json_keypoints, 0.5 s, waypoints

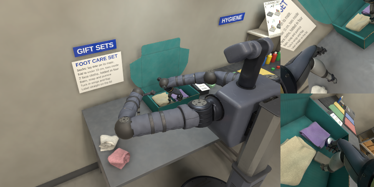R 587 -10 860, 0 0 -100, 1 -100 0, 57, tips 15 11 124, 21 83 126, 4 83 125, -12 84 122, -28 86 109. L 512 342 963, 0 1 -100, -99 16 0, 96, tips 15 13 123, 21 -106 124, 4 -106 125, -13 -107 121, -27 -101 104. Base. Camera -423 731 1809, 74 -33 -58, -43 -90 -3
{"right": {"points": [586.8, -9.8, 980.3, 586.5, 28.2, 860.1, 587.4, -48.7, 860.5], "thumb": [15.1, 10.9, 124.2], "index": [21.2, 83.0, 125.5], "middle": [4.3, 82.6, 124.9], "ring": [-12.3, 83.5, 121.8], "little": [-27.8, 85.8, 109.4]}, "left": {"points": [512.2, 341.4, 1083.4, 455.2, 351.7, 963.4, 569.7, 332.6, 963.5], "thumb": [15.1, 12.5, 122.9], "index": [21.1, -106.0, 123.9], "middle": [3.9, -106.1, 125.3], "ring": [-12.8, -106.7, 121.3], "little": [-27.4, -101.4, 103.8]}, "base": [0.0, 0.0, 0.000]}

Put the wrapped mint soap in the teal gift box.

{"right": {"points": [587.7, -39.9, 1045.2, 586.1, 3.4, 926.1, 590.3, -77.7, 924.3], "thumb": [15.1, 8.6, 124.2], "index": [21.2, 84.6, 125.5], "middle": [4.3, 85.2, 124.8], "ring": [-12.3, 85.1, 121.8], "little": [-27.8, 87.2, 109.4]}, "left": {"points": [512.1, 341.2, 1083.6, 455.2, 351.5, 963.5, 569.6, 332.5, 963.6], "thumb": [14.6, 12.4, 122.9], "index": [21.0, -105.9, 124.0], "middle": [4.0, -106.8, 124.7], "ring": [-12.7, -106.4, 121.2], "little": [-28.2, -104.6, 101.7]}}
